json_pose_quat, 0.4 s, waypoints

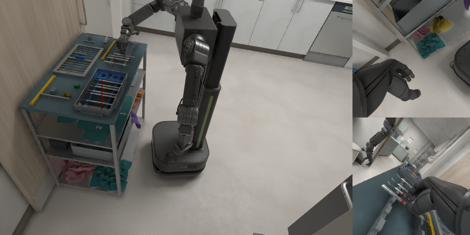R 433 -254 892, 10 36 -93, 24 90 38, 12, tips 13 27 104, 20 52 105, 5 52 105, -9 34 55, -18 33 50. L 141 380 535, -26 0 -97, -97 0 26, 30, tips 13 -18 105, 18 -61 105, 3 -60 105, -10 -61 102, -23 -62 92. Base. Camera 372 1216 1807, -17 -68 -72, -99 13 11
{"right": {"position": [0.433, -0.254, 0.892], "rotation": [0.026, 0.127, 0.973, 0.190], "gripper": 0.012, "thumb": [0.013, 0.027, 0.104], "index": [0.020, 0.052, 0.105], "middle": [0.005, 0.052, 0.105], "ring": [-0.009, 0.034, 0.055], "little": [-0.018, 0.033, 0.050]}, "left": {"position": [0.141, 0.380, 0.535], "rotation": [0.091, 0.701, -0.701, -0.091], "gripper": 0.030, "thumb": [0.013, -0.018, 0.105], "index": [0.018, -0.061, 0.105], "middle": [0.003, -0.060, 0.105], "ring": [-0.010, -0.061, 0.102], "little": [-0.023, -0.062, 0.092]}, "base": [0.000, 0.000, 0.000]}

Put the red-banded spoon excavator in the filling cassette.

{"right": {"position": [0.433, -0.251, 0.878], "rotation": [0.025, 0.123, 0.974, 0.190], "gripper": 0.007, "thumb": [0.013, 0.030, 0.104], "index": [0.020, 0.048, 0.105], "middle": [0.005, 0.048, 0.105]}, "left": {"rotation": [0.092, 0.701, -0.701, -0.091], "thumb": [0.013, -0.018, 0.104], "index": [0.018, -0.060, 0.105]}}
